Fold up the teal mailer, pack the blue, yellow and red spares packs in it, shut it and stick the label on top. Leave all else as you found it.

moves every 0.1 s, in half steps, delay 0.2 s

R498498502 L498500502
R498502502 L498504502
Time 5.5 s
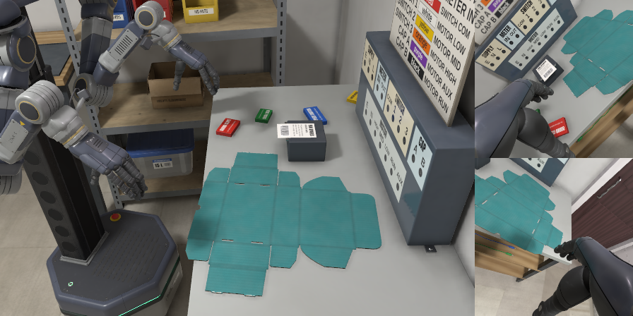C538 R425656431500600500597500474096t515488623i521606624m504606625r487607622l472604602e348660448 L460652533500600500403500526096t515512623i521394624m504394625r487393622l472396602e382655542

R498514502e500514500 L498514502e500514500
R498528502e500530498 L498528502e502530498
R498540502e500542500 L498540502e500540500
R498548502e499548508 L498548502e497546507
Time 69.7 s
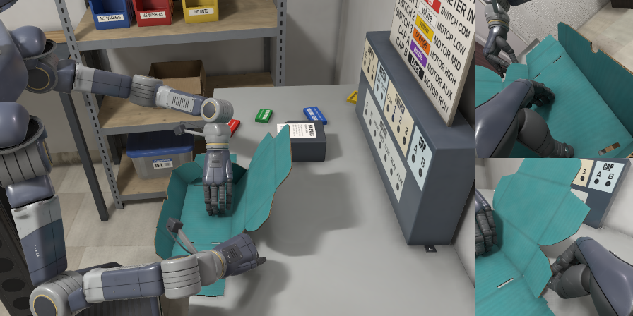C538 R486694415505586551590474535000t514540624i521548625m504550625r488551622l472590609e395694387 L474700466502600499505501600083t515504624i521404626m504407625r488404622l472404606e422659544

R467482563488532500500 L497544507t500492501
R482492568488532500500t502507498
R498504567488532500500 Lm499493503
R510514557488530500500i499499499 Lt500492502m499493503
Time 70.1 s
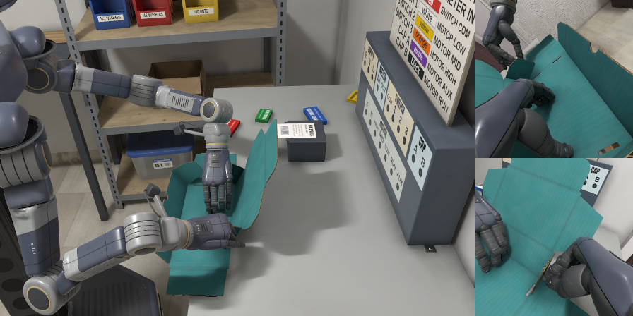C538 R479690424516589542595475517000t514540624i521548625m504549625r488551622l472590609e387699397 L474700466502600499505501600083t515504624i521404626m504406625r488404622l472404606e422659544

R515518538490524500500 Lm499492503
R501504496494514501500 Lt500492501
R481492453t502506499
R465496431502502502500t501505499i501500500 Lt500496500i500501500m500498500
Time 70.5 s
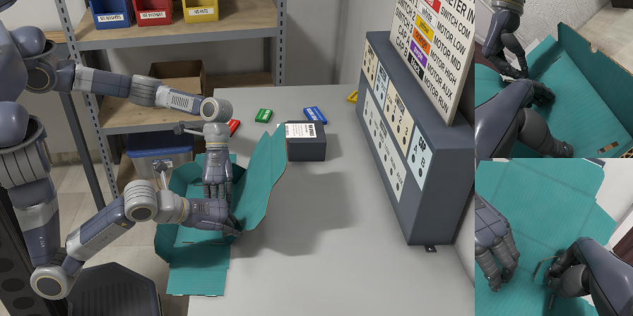C538 R480692433524592531597476498000t514540624i520548625m504549625r488551622l472590609e385702409 L474700466502600498505502600082t515502625i521404626m504405626r488404622l472404606e422659544

R453508429507500503500i501501500 Lt500494501i500503500m500501500
R439514432509500504500t501504499m500501500 Li500503500
R427516432509500506500t501503499i500502500 Lt500493501
R419512433510500508500 Lt500494501i500501500m500499501
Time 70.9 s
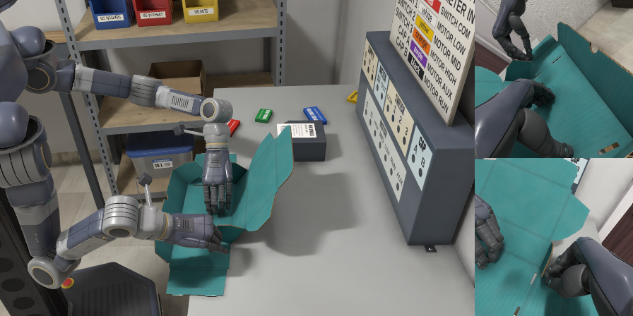C538 R471692420523591533597477497000t514540625i521548625m504549625r488551622l472590609e381703417 L474700466502600499505501600083t515504624i521406625m504407624r488404622l472404606e422659544

R418508438510500508500m500499500 L497546507t500495501
R415506456507500505500t501504499i500501500e498498521 Li500500501
R411508479505498503500e490496534 Lm500498501
R403516503503498504500e481488562 Lt500496500i500499500
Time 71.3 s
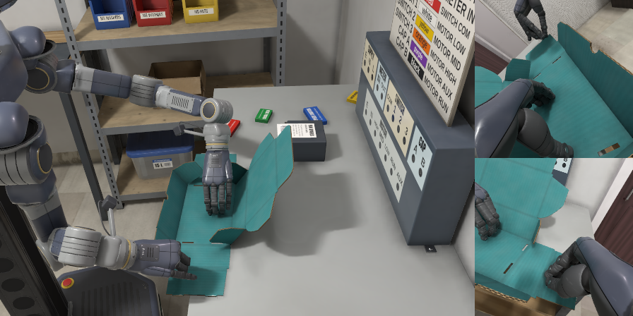C538 R452694406520589540598481494000t514539625i521548625m504550625r488551622l472590609e380703430 L474700466501600499505501600083t515505624i521406625m504407624r488404622l472404606e422659543

R411522524i500502500e473478584
R454522551e459470587 Lt500495501i500501500m500499501
R498520565 Li501500500
R528508544499494504500i501502500 L497548507t500496501m500499501
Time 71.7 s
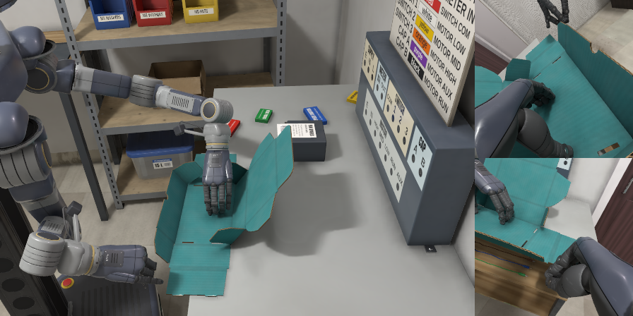C538 R435697411519589541598482494000t513539625i521548625m504550625r488551622l472590609e374698447 L474700466501600499505501600083t515504624i521406625m504406624r488404622l472404606e422659543

R545490512499488504500
R558476496497482505500t501503499
R569470500495476507500
R568470518493474507500 Lm500498501
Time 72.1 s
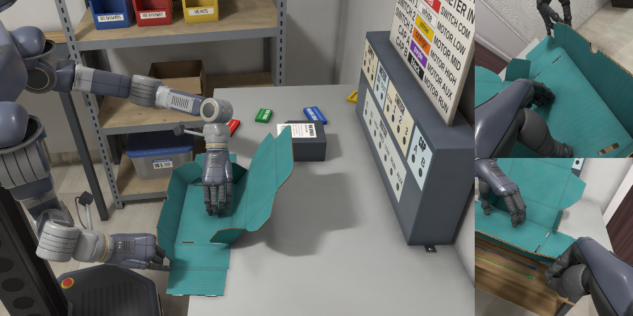C538 R441697417515590541599484500000t514539625i522548625m504549625r488551622l472590609e371698446 L474700466501600499505501600083t515504624i521406625m504407624r488404622l472404606e422658543

R559476536493472507500 Lt500496501
R544484555493472507500 Li500499500
R530492566495474505500
R509504572494478503500
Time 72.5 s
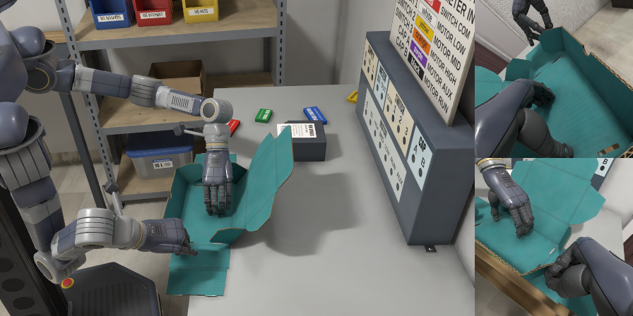C538 R454691422501592538597490521000t514539625i521548625m504549625r488551622l472590609e383703421 L474700466501600499505501600083t515504624i521406625m504407624r488404622l472404606e422659543

R494512566494482503500
R497506529498494502500
R511496484504508497500
R517496446506518497500t501505498i500501500
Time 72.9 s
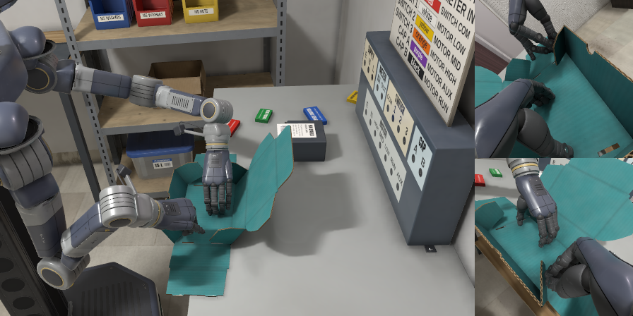C538 R455691435493594534593494536000t513539624i522548625m504549625r488551622l472590609e386703416 L474700466501600499505501600083t515504624i521406625m504407624r488404622l472404606e422658543

R517502426506522497500
R519512415505520495500t501506499
R519520411505516493500t502507498i500500499
R504514420501506486500
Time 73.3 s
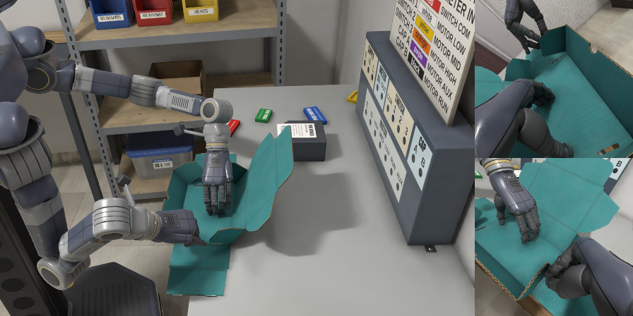C538 R458691421501592538597490522000t513540624i521548625m504549625r488551622l472590609e387703416 L474700466501600499505501600083t515504624i521406625m504407624r488404622l472404606e422658543

R486502435498494478500t502505499i499500500
R475494454497484474500t502504499i500501500
R472490467495480474500
R481494483497486484500t501504499
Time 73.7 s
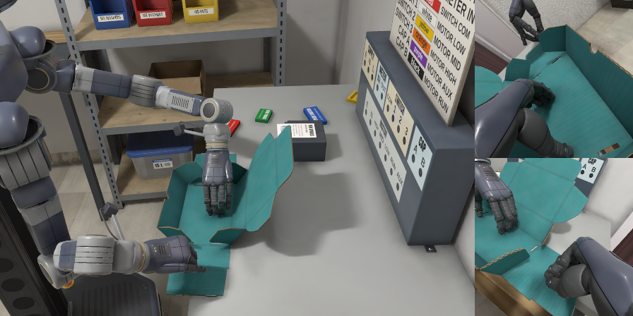C538 R457692406514591539594475525000t513540624i521549625m504550625r488551622l472590609e386703417 L474700466501600499505501600083t515504624i521406625m504407624r488404622l472404606e422658543

R495500495499494494500t501503499i500501500
hold
hold
R502500502
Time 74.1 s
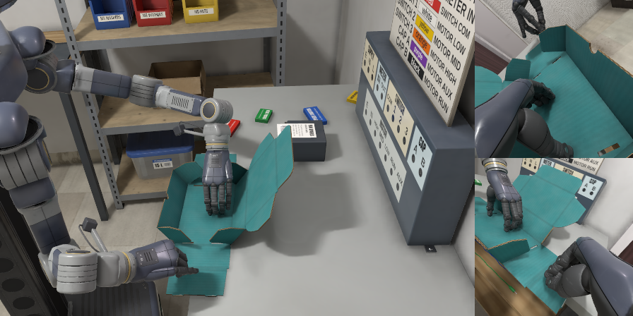C538 R454691404519590539590468531000t513539624i521548625m504550625r488551622l472590609e385703417 L474700466501600499505501600083t515504624i521406625m504407624r488404622l472404606e422658543

hold
hold
hold
hold
hold
hold
hold
hold
hold
Ri501502500
hold
hold
Ri500502500
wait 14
Ri501502500
Ri501503500
hold
hold
R490504500498504490500t501499499i501507501m500504500r499504501l500499500
R469508499496510476500t500487500i501517502m500511501r499514502l500497501
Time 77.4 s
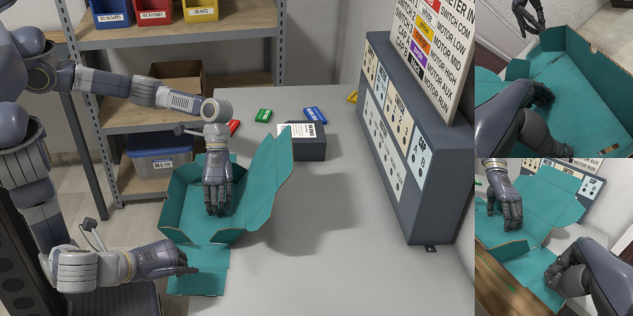C538 R454691404518590539590468531000t513540624i522548625m504550625r488551622l472590609e386703417 L474700466501600499505501600083t515504624i521406625m504407624r488404622l472404606e422658543

R459510499494514469500t500477500i501524501m500521500r499523500l501491501
R459510499494516467500t500477500i500523500m500523500r499518500l501491500
R463514499494516467500t501486500i499516499m500515500r500509499l501492500
R465518498494516467500i499508499m500508500r501505499l500499499
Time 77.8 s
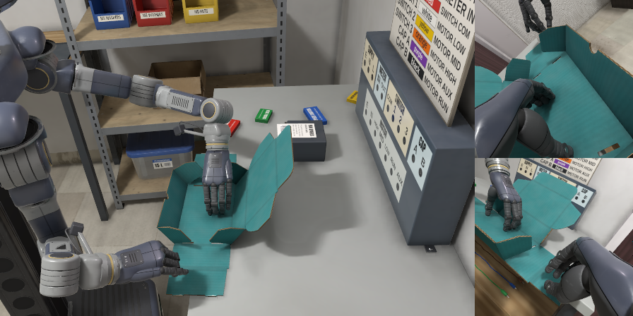C538 R448692403538586534585453525027t514524624i523567627m504565625r487568623l472583610e378702436 L474700466501600499505501600083t515504624i520406625m504407624r488404622l472404606e422658543

R467522498494516469500i499503499m500503500r501505499
R471524497494516469500e483468572
R477528498495516472500t500501500e475470555
R484530499496512480500i499499500e483474542
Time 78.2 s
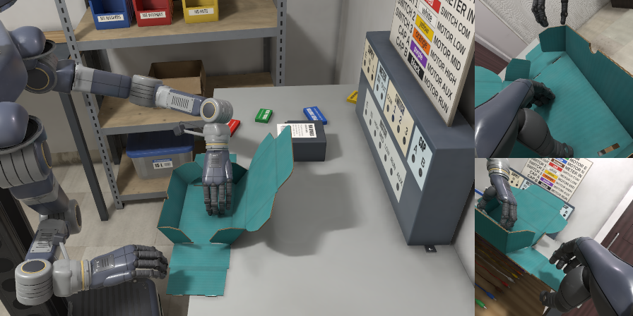C538 R441695403560576525575436518048t514514624i522578626m504577625r487576622l473580609e375697451 L474700466501600499505501600083t515504624i520406625m504407624r488404622l472404606e422658543

R492532499498508486500e494484525
R498536498499504492500
R506554499500502498500
R514578499
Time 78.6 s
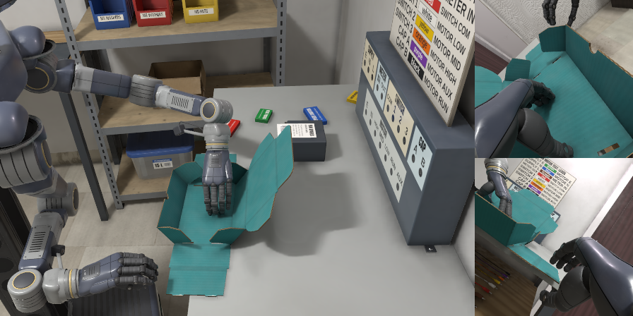C538 R437701402575565516563424513047t515515624i521578626m504577626r487578621l472580609e372691461 L474700466501600499505501600083t515504624i520406625m504407624r488404622l472404606e422658543

R530574499
R546550496
R548518495
R540492499
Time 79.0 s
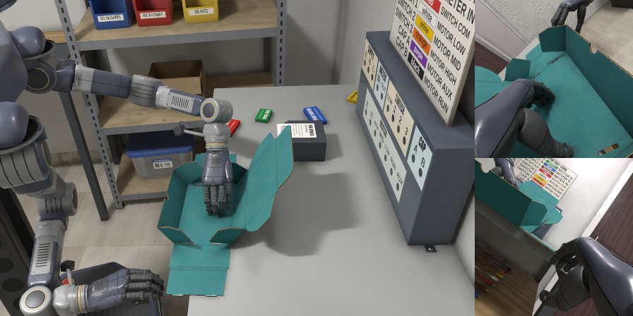C538 R441715402575564516563423513047t515515624i521578626m504578626r487578621l472580609e371693458 L474700466501600499505501600083t515504624i520406625m504407624r488404622l472404606e422658543

R529460501m500501500
R517434505498498500500m500502500
R513432504498490500500
R516448501500478502500
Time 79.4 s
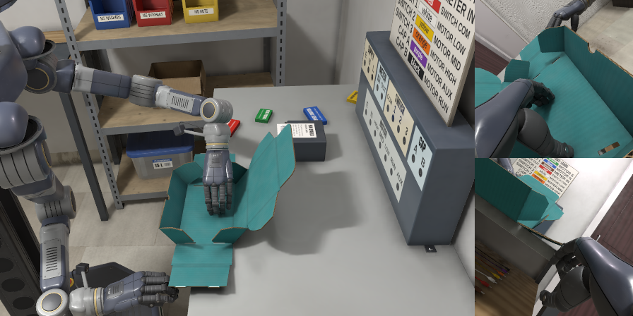C538 R448711401575564516563423513047t515515624i521578626m504576625r487578621l472580609e370693457 L474700466502600499504501600083t516504624i519406625m503407624r488404622l472404606e422658543

R520464498500470502500m500503500
R520472498500464502500m500502500
R520474500500462502500
R521472502500462500500
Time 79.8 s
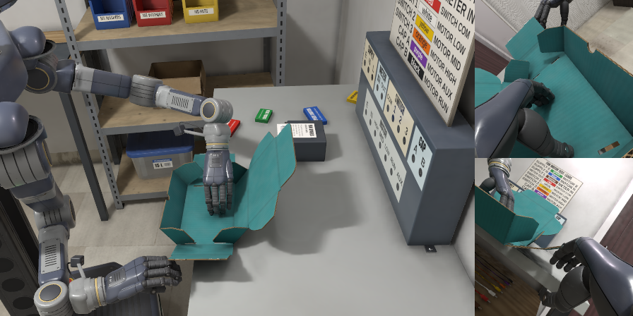C538 R451700402571564528559423524048t515515624i521578626m504578625r487578621l472580609e373699444 L474700466502600499504501600083t516504624i519406625m503407624r488404622l472404606e422658543

R519468505500462500500m500499500
R520464509500464502500i501501500
R520464511500464502500i501502500
R521466515500464500500
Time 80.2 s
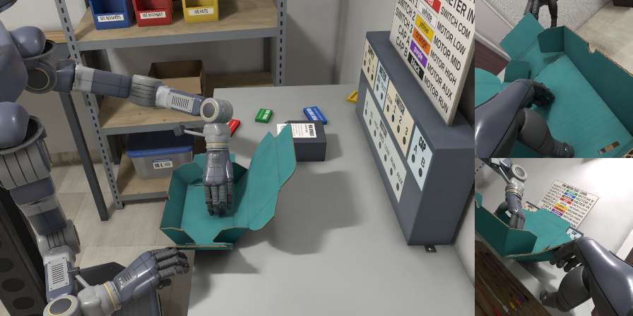C538 R454693403560564548550423540047t515515624i521577626m504579625r487578621l472580609e381703427 L474700466502600499504501600083t516504624i519406625m503407624r488404622l472404606e422658543

R522466520500464500500e531498435
R523466528500464500500
R521468539496464503500i500502499
R518466556493462505500
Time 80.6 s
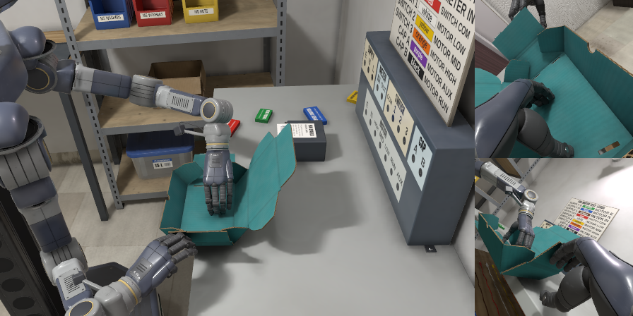C538 R458685408544565562538424553047t515515624i521577626m504578625r487578621l472580609e388703413 L474700466502600499504501600083t516504624i519406625m503407624r488404622l472404606e422658543

R515472562491466506500
R513480563487472504500
R511492561481478506500i500502501
R511502559473484509500
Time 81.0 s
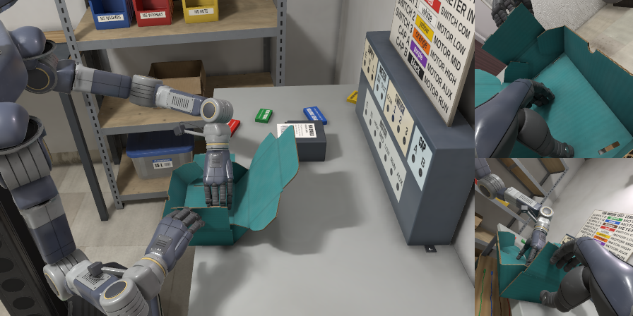C538 R461679419524570567524428565047t515515624i521577624m504578625r487578621l472580609e395701406 L474700466502600499504501600083t516504624i519406625m503407624r488404622l472404606e422658543

R509510549467488510500
R508514535465492508500e520490476
R506520523465494506500e514486465
R505522515463494507500i499501500e513482457
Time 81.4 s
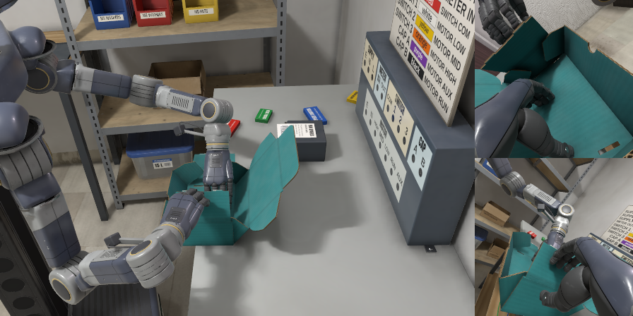C538 R462680430512584553519446582048t515515624i521578625m504578625r487578621l472580609e401699401 L474700466502600499504501600083t516504624i519406625m503407624r488404622l472404606e422658543

R504524511465496508500i499499500e513480459
R505524507471496507500e512482463
R505520503480498504500i500496500e506488475
R504516501i500497500m500497500e497496484
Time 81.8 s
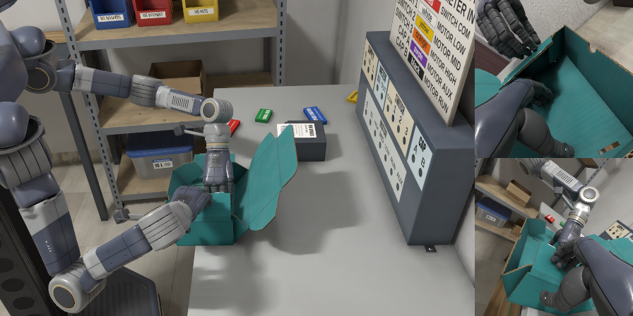C538 R462684433505595530518470594050t515515624i521581625m504580625r487578621l472580609e404694393 L474700466502600499504501600083t516504624i519406625m503407624r488404622l472404606e422658543

Ri500496500m500496500e492498491
R504516497m500495500
R504518497i500495500e492498491
R504516499m499494500e494498487
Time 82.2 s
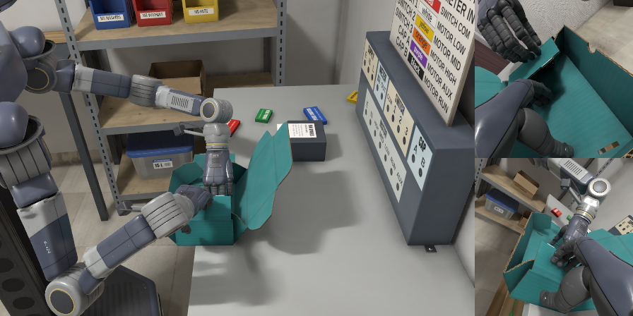C538 R462685433505597525517474595050t515515624i521580625m504581625r487578621l472580609e403693390 L474700466502600499504501600083t516504624i519405625m503407624r488404622l472404606e422658543

R504496497491506504500i500494500e505482471
R505466495483512505500i501494500m500493500e522458443
R504438479495516505500i501495500m500496500e518448432
R502422457514516501500m500502500e503462449
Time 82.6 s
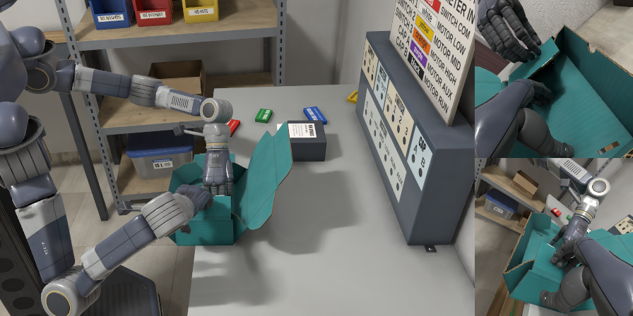C538 R462684433505597524519476595048t515515624i521578625m504578625r487578621l472580609e403691386 L474700466502600499504501600083t516504624i519405625m503407624r488404622l472404606e422658543

R503436436523516504500i500501500e486480470
R503462426522518508500i500502500m500503500e470484471
R508480421521522513500i500504500e464486472
R512490419519526517500e472490481
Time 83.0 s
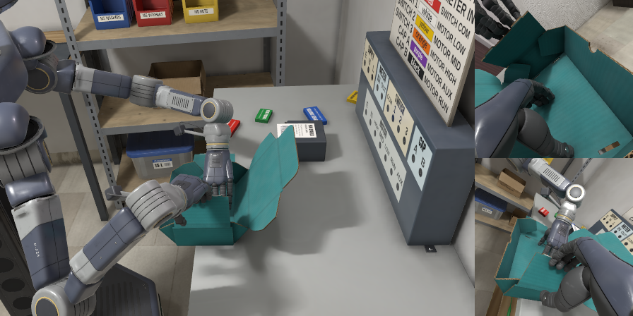C538 R462669423504595530532470590045t515515624i521573625m504577625r487578621l472580609e402683373 L474700466501600499504501600083t516504624i520406625m503407624r488404622l472404606e422658543

R517498424518528519500i500503500e481494487
R521502435514526522500
R517502458509518515500
R507502484503508506500
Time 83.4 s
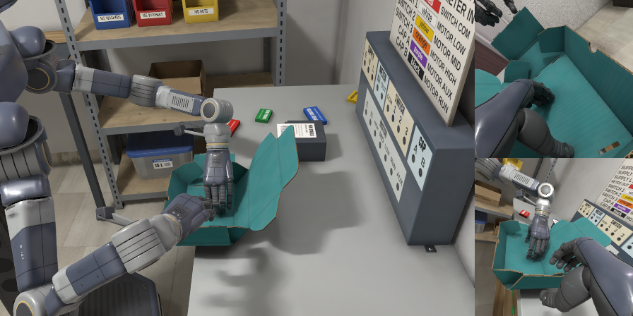C538 R465667406499590543553464577047t515515624i521577625m504578625r487578621l472580609e398681370 L474700466502600499504501600083t516504624i520406625m503407624r488404622l472404606e422659543

hold
hold
hold
hold
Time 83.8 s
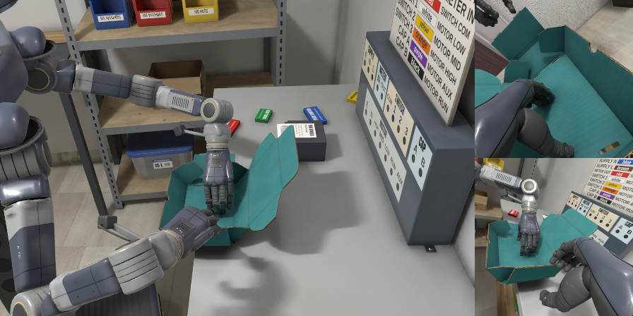C538 R466667402498589545559464573047t515515624i521578625m504578625r487578621l472580609e398681369 L474700466502600499504501600083t516504624i520406625m503407624r488404622l472404606e422659543

R504502501
R506502501
R504502501
R502502502
hold
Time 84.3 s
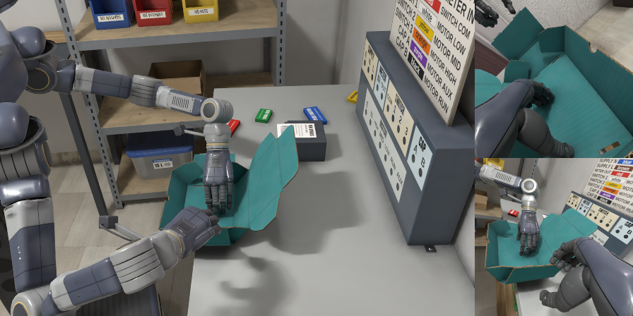C538 R467667402498589545559464573047t515515624i521578625m504578625r487578621l472580609e398680369 L474700466501600499504501600083t516504624i520406625m503407624r488404622l472404606e422659543

hold
R513514481506510509500
R526526463511522518500
R533538459514526522500
R533542470514524522500
R523530484506516513500
